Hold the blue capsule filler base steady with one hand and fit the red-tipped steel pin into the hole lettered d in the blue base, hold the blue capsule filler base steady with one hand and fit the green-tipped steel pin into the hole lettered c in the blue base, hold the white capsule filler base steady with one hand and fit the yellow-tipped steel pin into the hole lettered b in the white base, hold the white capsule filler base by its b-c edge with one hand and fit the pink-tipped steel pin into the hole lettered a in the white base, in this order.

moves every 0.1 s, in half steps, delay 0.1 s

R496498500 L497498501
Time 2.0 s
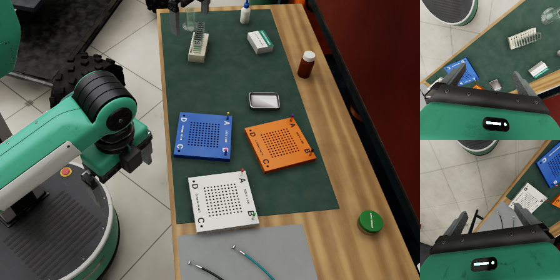C552 R465664353500600500562500578110e389632301 L492665477500600500561500579110e441588552

hold
L501500498498504499500
R498498499 L506504497497508501500e512522502
L514508496495514502500
L520512493493518501500e522546506
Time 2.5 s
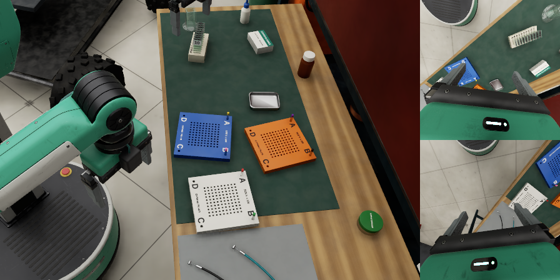C552 R465664352500600500562500578110e389632301 L493666477500600499564501577110e442590552

L527518490493524501500e529560505
L531524486491530500500e534566501
L534530480490536501500e539574497
L538532473488542500500e545582489
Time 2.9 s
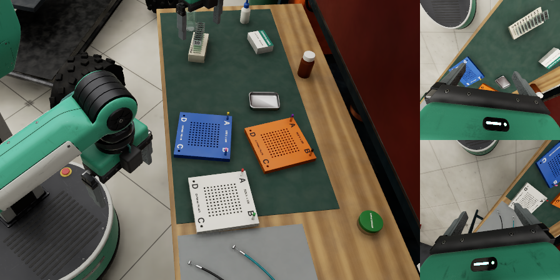C552 R465664353500600500562500578110e389632302 L499670475498600493576506564110e447601554

L540538465488546500500e548584484
L543540457489550499500e554584473
L542544446489556499500
L542544434488560498500
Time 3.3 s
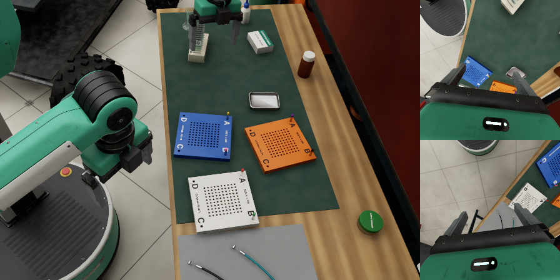C552 R465664353500600500562500578110e389632301 L509679468494599486593511534110e457618550

L540544426489564496500e565582438
L537540415490568494500e564572428
L534532404491570492500e567560414
L529530401493570492500e565550406
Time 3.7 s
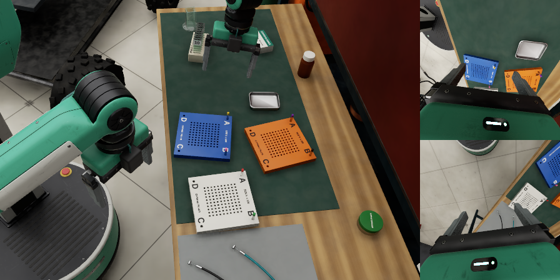C552 R465664353500600500562500578110e389632301 L518689452488597481599510486110e470635537

L526520397494570490500e559544400
L521514395494570490500e555534395
L514506398497568489500e550518395
L512498401500566488500e544506398
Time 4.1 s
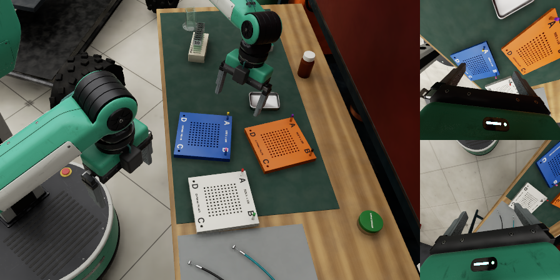C552 R465664352500600500562500578110e389631301 L525694430484597485578503437110e483644516

L508492405500562488500e538502397
L506488412501558489500e529498404
L503484421501552489500e525490411
L503482430502546492500e519490419
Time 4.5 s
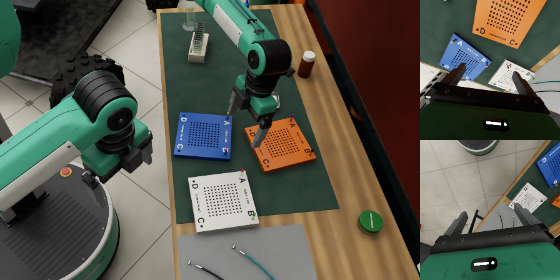C552 R465664352500600500562500578110e389632301 L527694409485599492540499409110e491645495

L499482442502538492500e514486430
L497484452502532492500
L499486465501524494500
L498488476502516497500
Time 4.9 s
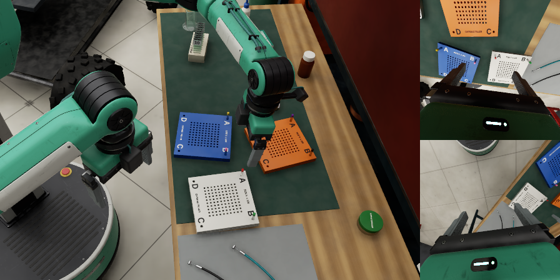C552 R465664352500600500562500578110e389632302 L528691396490599498511499401110e495642481

L498492487501508498500
hold
hold
hold
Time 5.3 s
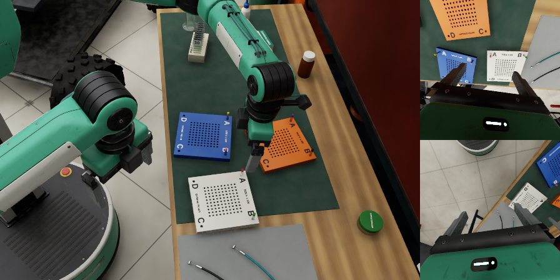C552 R465664352500600500562500578110e389632302 L528689392491600500503500400110e495641477

hold
L496498500
L494496499
hold
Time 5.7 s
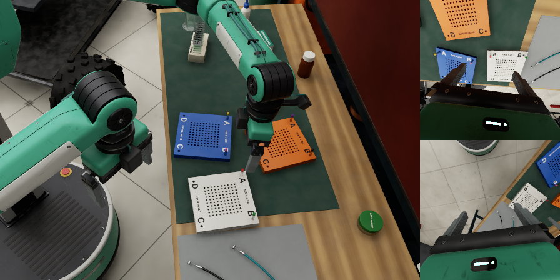C552 R465664353500600500562500578110e389632302 L528689392491600499503500400110e495641477

L496496500
hold
hold
R505508515504512505460e510494510 L497518501500500500460
R516520532510526510460e522482522 L497542501500500500460
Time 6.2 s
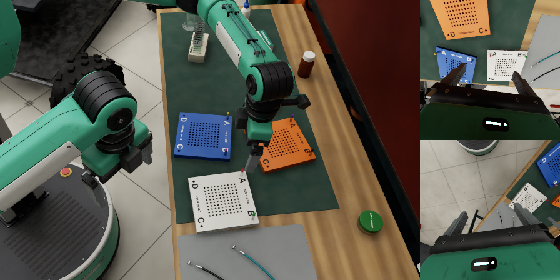C552 R465664353500600501563499578110e389632302 L528689392491600499503500400109e495641477

R529532551516538516460e533482535 L497562501500500500460
R538540563521548519460e539502545 L497568501500500500460
R543544570525554517460e539534552 L496556500501500498470e496520491
R544544573529558514460 L497536498
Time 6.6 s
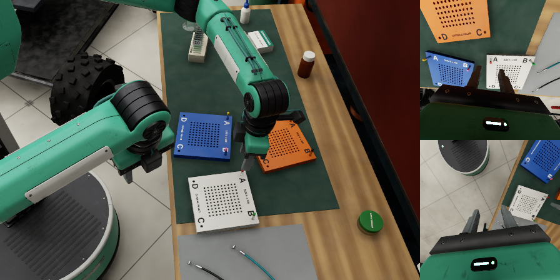C552 R473672364490598516584500554040e396629308 L528703393491600500503500400031e494646477

R544546573533558512469 L497514498
R545550574535558508500
R547548575534560505500
R547546575534560501500
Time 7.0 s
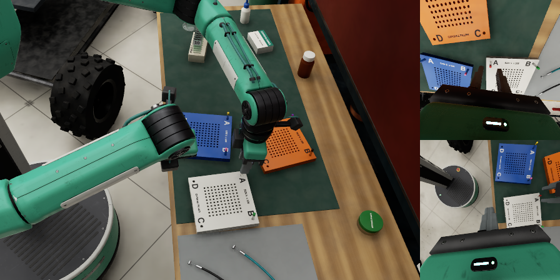C552 R483683380494590542599500514000e401641318 L528707392491600500503500400030e494648477

R549546576534560496500
R548546573534558492500
R546548572534558489500
R546546570530558487500
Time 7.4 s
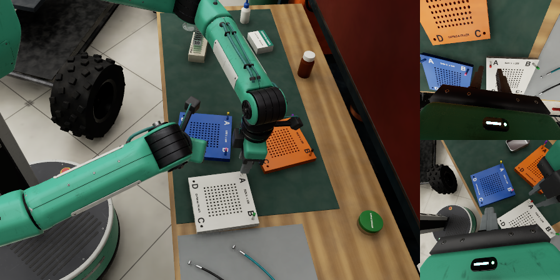C552 R494693397519577561595500470000e400656322 L528707392492600500503500400030e494648477

R542546560527552485500
R531544550521540484500
R515538529513524489500
R505528512506512494500
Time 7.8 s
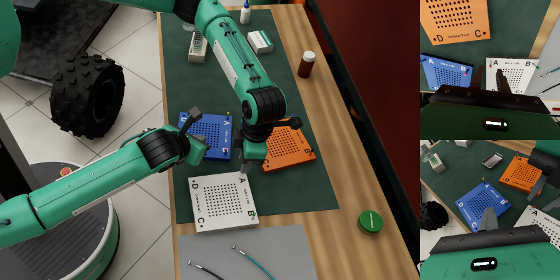C552 R503704409546563563581501441000e396670327 L528707392492600500503500400030e494648477

R499516502
hold
hold
hold
hold
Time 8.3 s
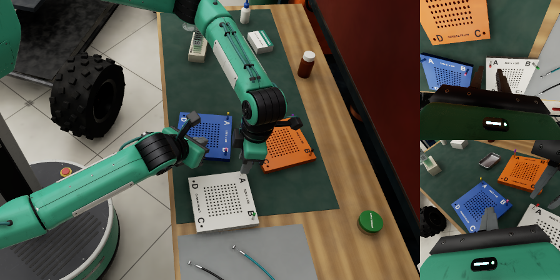C552 R503707409549562562579500438000e395673328 L528707392492600500503500400030e494648477

hold
R494494499
hold
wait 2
R498518499 L497508498
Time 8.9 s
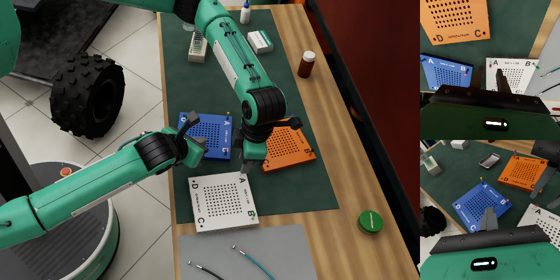C552 R503706409549562562579500438000e395673328 L528707392492600500503500400030e494648477

R498538499 L497520498
R498542499 L498528499
R498534499 L498528499500500500490
R497524498 L497524501
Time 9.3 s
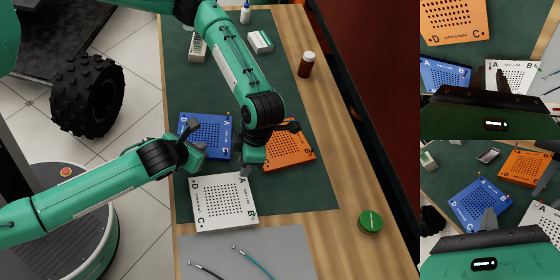C552 R503712409549562562579500438000e394676330 L528710392491600500503500400030e493649476

R496516500 L497518501
R496510500
R497506501
R497508498 L497498501
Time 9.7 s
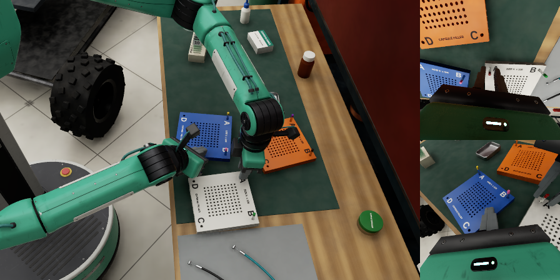C552 R503717409549561562579500438000e393678331 L528715392491600500503500400020e493651476

L498500499500500500480
hold
hold
hold
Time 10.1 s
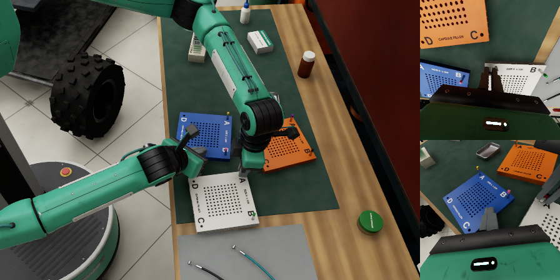C552 R503717409549561562579500438000e393678331 L528715392491600500503500400005e493651476

hold
hold
L497476501
L498454503
L492438518
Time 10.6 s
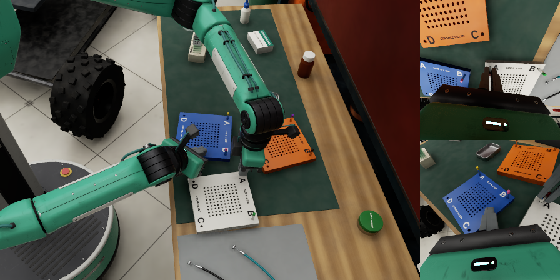C552 R503717409549561562579500438000e393678331 L528712392491600500503500400005e493651476

L485440538
L477456565
L470474584e490480586
L465486595
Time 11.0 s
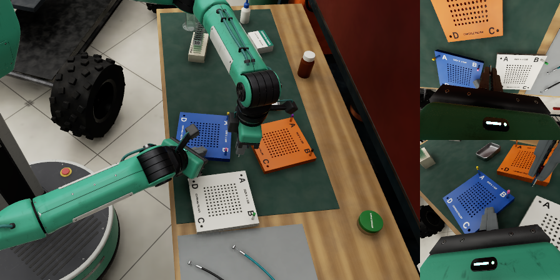C552 R503717409549561562579500438000e393678331 L524702403492600500503500400005e493646486

L461492597
L456494597
L451496594
L440498585
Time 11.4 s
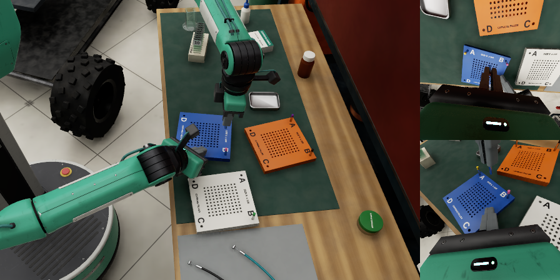C552 R503717409549561562579500438000e393678331 L516700424492600500503500400005e488643507

L428500574
L416504556
L409512538
L417526524
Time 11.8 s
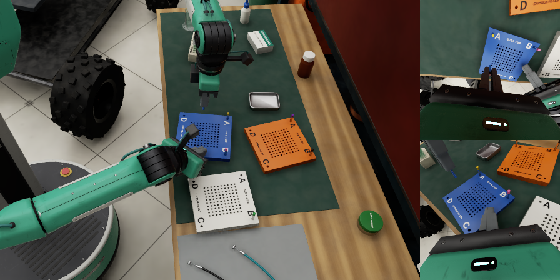C552 R503717409549561562579500438000e393678331 L500701438492600500503500400005e479639525

L434536515
L461538508
L485532503
L496518500
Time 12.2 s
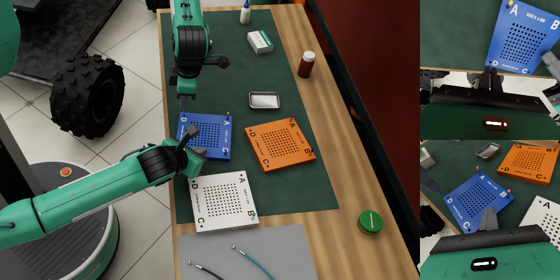C552 R503717409549561562579500438000e393678331 L488708441492600500503500400005e476638531

hold
L498498499
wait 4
L501500498
hold
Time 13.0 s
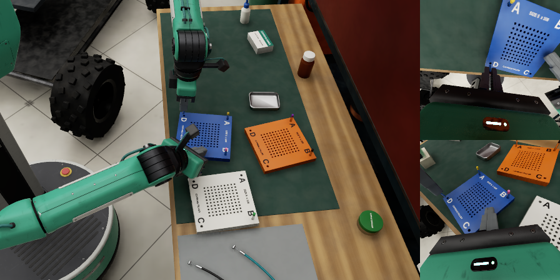C552 R503717409549561562579500438000e393678331 L488710441491600500503500400005e476639530

hold
hold
L498502499
L500506500
L500508500
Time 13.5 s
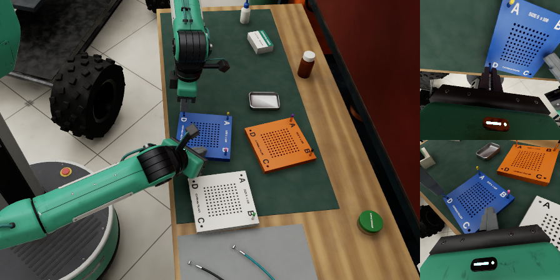C552 R503717409549561562579500438000e393678331 L489710441491600500503500400005e476639530

L498506499498500499500
L498508499
L497510501e503498495
hold
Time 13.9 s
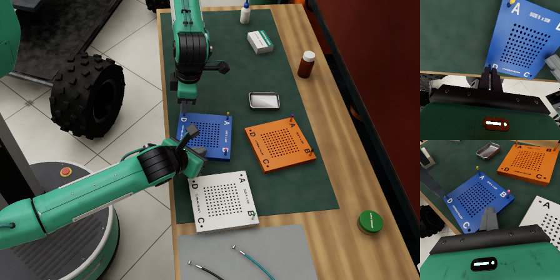C552 R503717409549561562579500438000e393678331 L489712441492600499503499400005e476640530

hold
hold
L497498501
L497488501
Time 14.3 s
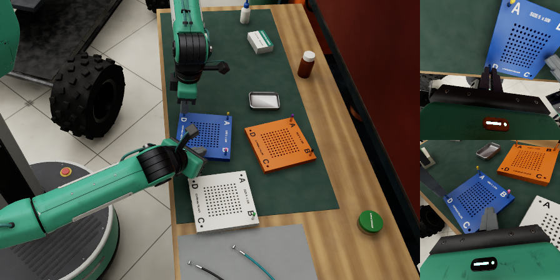C552 R503717409549561562579500438000e393678331 L489712441492600499503499400005e476639530

L498486499
hold
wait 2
L499500502
L497500501502500501500
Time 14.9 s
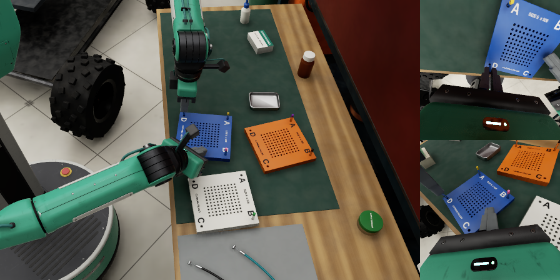C552 R503717409549561562579500438000e393678331 L489711441492600499503500400005e476638530

L497502501
L498506499
L498510499
L497510501
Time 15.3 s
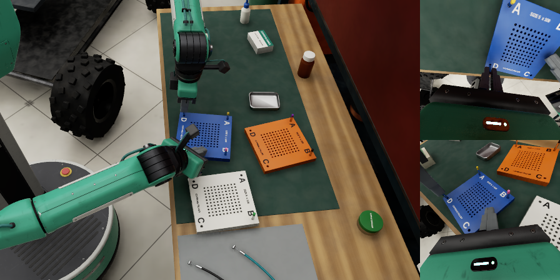C552 R503717409549561562579500438000e393678331 L489712441491600500503500400005e476639530

hold
hold
hold
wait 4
L497504501
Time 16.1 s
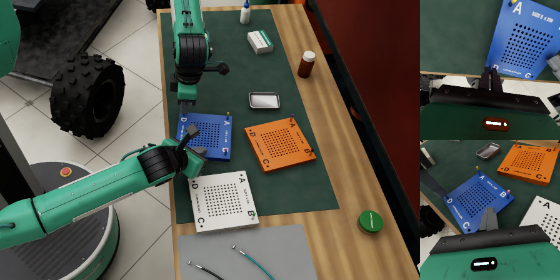C552 R503717409549561562579500438000e393678331 L489713441491600500503500400005e476639530

L496508500
L496510500
L497510501
hold
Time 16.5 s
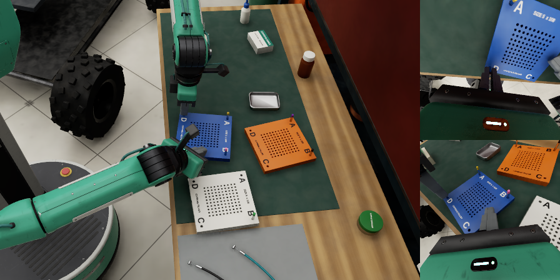C552 R503717409549561562579500438000e393678331 L489714441492600500503500400005e476640530

hold
hold
L497502501501500498525
hold
L498500499500500500500
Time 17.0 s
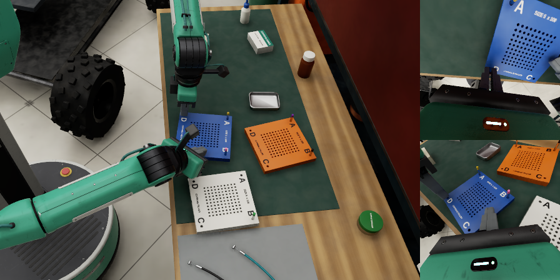C552 R503717409549561562579500438000e393678331 L489715441492600500503500400011e476640530

L498498499
R497504498 L498494499
R497488498 L497480501
R499468497499500502530 L503466499500500500470
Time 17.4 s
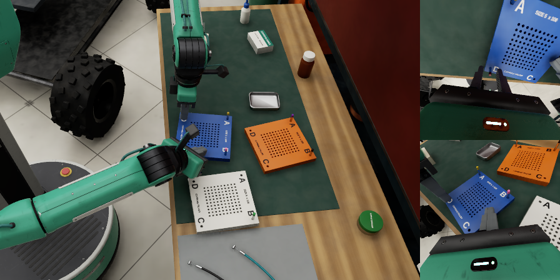C552 R503717409549561562579500438000e393678331 L489715441492600500503500400030e476640530

R508446486500504500500 L519456499501500503500
R515440469500506500500 L539456499500500504500
R530454448500510500500 L553470500499500506500
R544474431500514500500 L556488499501500507500
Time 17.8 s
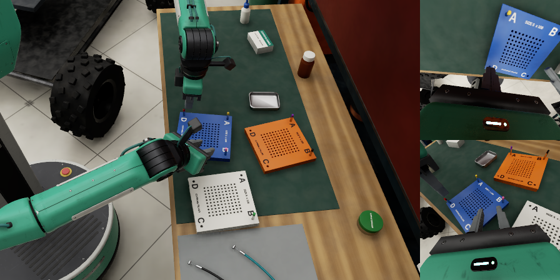C552 R505708406550561561577500436030e395673328 L493707441490599500503500400000e476638530

R552486421501518498500 L537506500502500505500
R552490417501518498500 L516514500499500502500
R549492418501518498500 L502510501
R551492419501518498500
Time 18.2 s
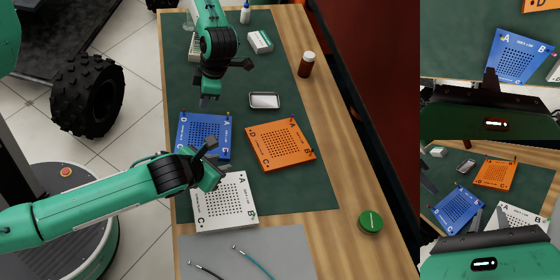C552 R516704389557561555569500428030e396669326 L502708441486599500503500400000e478639528

R551494419501518498500
R551496419498518499500
R546500427498516499500
R537504438501514498500
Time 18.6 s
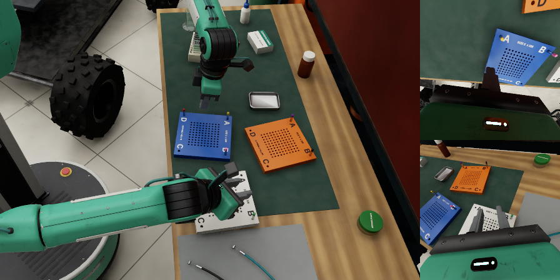C552 R528704371564561547559500419030e400665329 L502708441486599499503500400000e478639528

R523510460501510498500
R509516480
R500512496
hold
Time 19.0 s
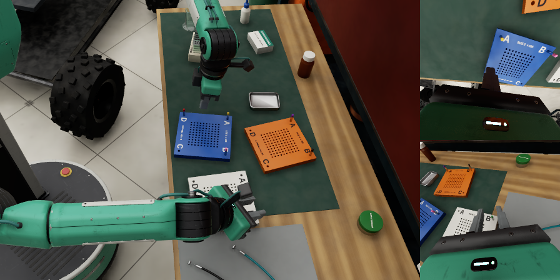C552 R534706362567560543553500415030e403663334 L502708441486599499503500400000e478639528

hold
hold
hold
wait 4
R495512502 L497518498
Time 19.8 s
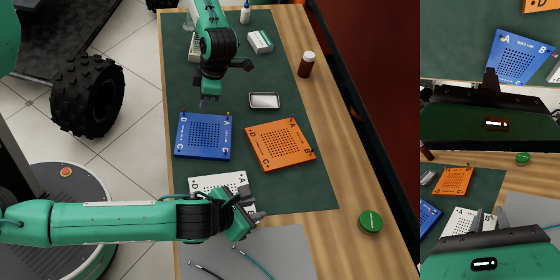C552 R534707362568560543553500415030e403663334 L502708441486599499503500400000e478639528

R495528502500502500490 L497536498
R495534502 L498540499
R496528500 L498532499
R495516502 L496522500
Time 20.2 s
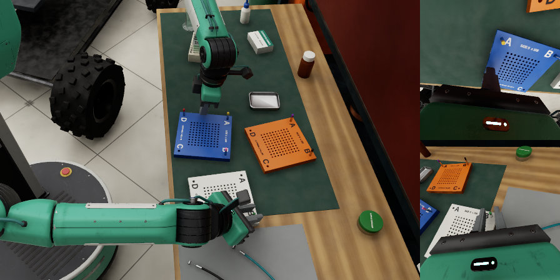C552 R534713362568560542552500415020e403665336 L502715441486599500503500400000e478641527

L497514501
L497510501
L497510501
R498498499500500500480
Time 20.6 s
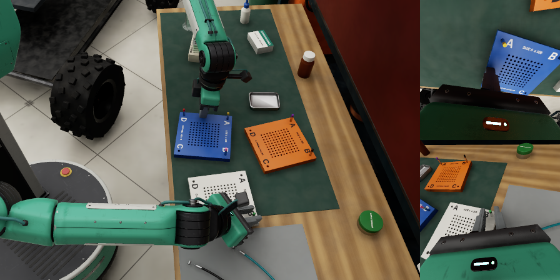C552 R533715362568560542552500415020e404666337 L502718441487599499503500400000e478642526

hold
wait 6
R498498499
hold
hold
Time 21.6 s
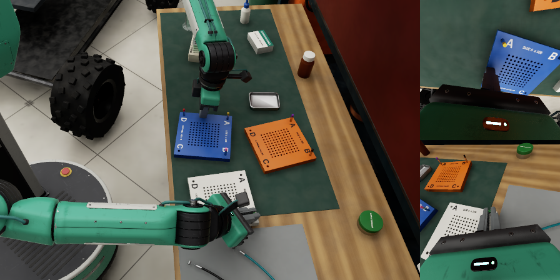C552 R534715362568560542553500415005e404665338 L502718441487599499503500400000e478642526

hold
R498478499
R496456502
R486436513
